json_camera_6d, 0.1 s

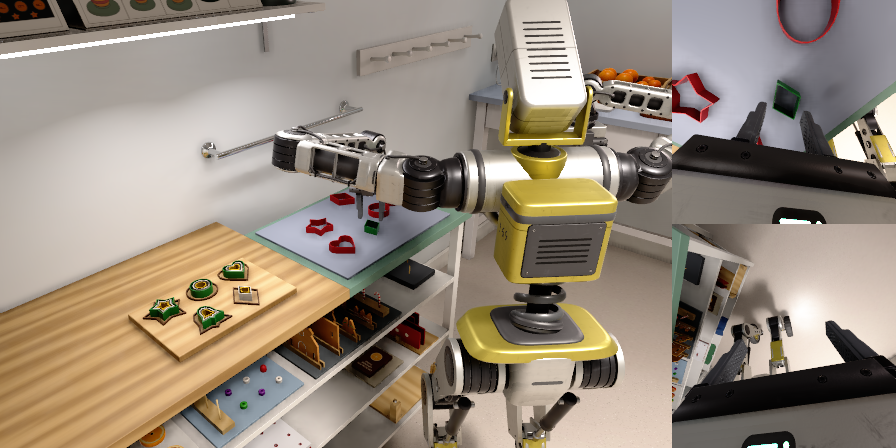R 608 -139 1348, 3 88 46, 100 -4 1, 110. L 97 -26 1463, 2 88 47, 96 11 -26, 48. Base. Camera 722, -3 -88 -47
{"right": {"position": [0.608, -0.139, 1.348], "rotation": [-0.031, -0.464, 0.885, 0.999, -0.038, 0.015], "gripper": 0.110}, "left": {"position": [0.097, -0.026, 1.463], "rotation": [0.281, -0.454, 0.845, 0.959, 0.112, -0.259], "gripper": 0.048}, "base": [0.000, 0.000, 0.000]}

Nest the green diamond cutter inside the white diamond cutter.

{"right": {"position": [0.607, -0.139, 1.348], "rotation": [-0.031, -0.464, 0.885, 0.999, -0.038, 0.015], "gripper": 0.110}, "left": {"position": [0.101, -0.020, 1.472], "rotation": [0.271, -0.459, 0.846, 0.962, 0.104, -0.252], "gripper": 0.048}, "base": [0.000, 0.000, 0.000]}
